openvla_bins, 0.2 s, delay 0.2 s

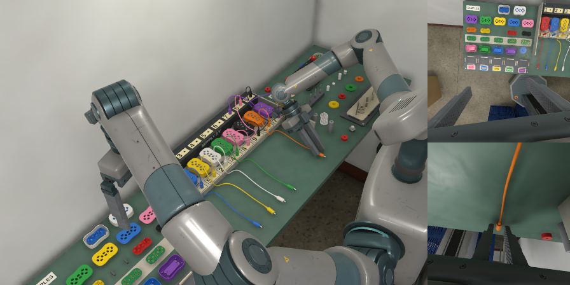R 395 27 1698, 57 81 14, 67 -55 49, 24. L -148 119 950, 7 71 70, 48 -64 60, 128. Base. Camera 1264, -7 -71 -70

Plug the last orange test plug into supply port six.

128 128 128 128 128 128 49 128 128 128 128 128 128 255 128 128 128
